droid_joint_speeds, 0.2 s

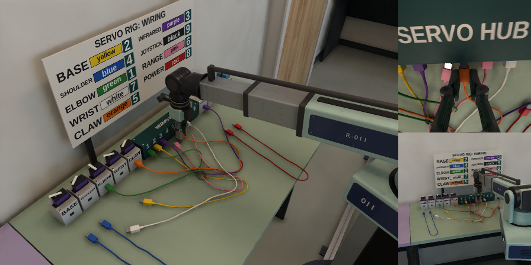R joints 71 83 137 136 0 -83 0, 286 -687 839, 0 0 -100, -95 -32 0, 15. Torso joints 672. Base. Camera 752 72 1608, -44 -62 -65, -82 58 1

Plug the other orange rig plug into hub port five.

[0.00, 0.00, 0.008, 0.008, 0.00, 0.00, 0.00, 1.00, 0.000, 0.000, 0.000, 0.00]
